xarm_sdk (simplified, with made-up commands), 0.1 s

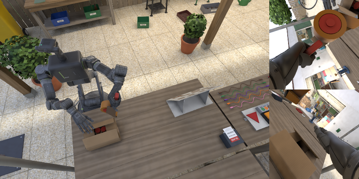R 606 151 245, 31 21 -93, 78 51 37, 30, tips 55 104 74, 27 143 97, 4 153 102, -17 142 101, -40 124 84. L 657 431 523, 86 27 -44, -28 96 5, 0, tips 22 -67 104, 22 -70 127, 5 -29 84, -9 -26 75, -19 -28 81. Base. Camera 1033 483 1281, -53 7 -84, 20 98 -5
right.set_servo_cartesian([606.1, 151.0, 244.9, 158.1, -0.3, 123.2])
right.set_gripper_position(262)
right.move_thumb(55.3, 103.6, 74.0)
right.move_index(27.1, 143.2, 97.2)
right.move_middle(4.1, 153.3, 102.1)
right.move_ring(-17.0, 141.9, 101.4)
right.move_little(-40.1, 124.5, 83.5)
left.set_servo_cartesian([657.2, 431.3, 523.4, 173.9, 63.5, -169.3])
left.set_gripper_position(0)
left.move_thumb(21.8, -66.9, 104.3)
left.move_index(21.8, -70.2, 127.0)
left.move_middle(5.0, -29.4, 84.3)
left.move_ring(-8.5, -26.3, 75.3)
left.move_little(-18.7, -27.5, 81.2)
base.move(0.0, 0.0, 0.0)

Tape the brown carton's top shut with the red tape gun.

right.set_servo_cartesian([604.9, 151.0, 245.0, 158.0, -0.2, 123.2])
right.set_gripper_position(264)
right.move_thumb(54.9, 104.0, 74.1)
right.move_index(27.1, 143.3, 97.1)
right.move_middle(4.5, 152.7, 102.9)
right.move_ring(-17.2, 145.0, 97.3)
right.move_little(-40.6, 124.8, 83.7)
left.set_servo_cartesian([655.4, 430.2, 525.0, 174.7, 63.0, -168.6])
left.move_thumb(21.7, -82.8, 88.5)
left.move_index(20.9, -56.4, 124.8)
left.move_middle(6.0, -25.6, 76.8)
left.move_ring(-8.7, -25.0, 73.5)
left.move_little(-15.5, -26.9, 80.3)
base.move(0.0, 0.1, 0.0)
